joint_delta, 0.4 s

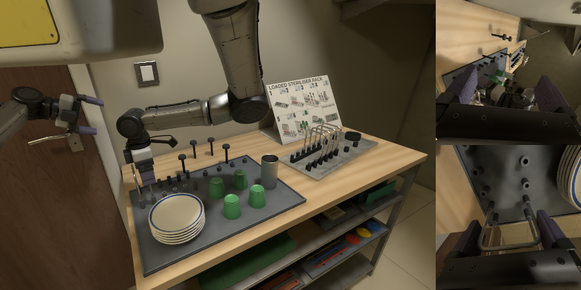R joints 41 9 -105 105 37 -85 -25, 212 53 104, 0 0 -100, -76 -65 0, 85. L joints -33 0 25 136 69 -72 21, 277 248 266, 65 -61 -45, 24 -39 89, 94. Torso joints 579. Base. Camera -270 -334 474, 86 25 -45, 25 -97 -6

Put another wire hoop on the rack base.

R515502514543517463514490
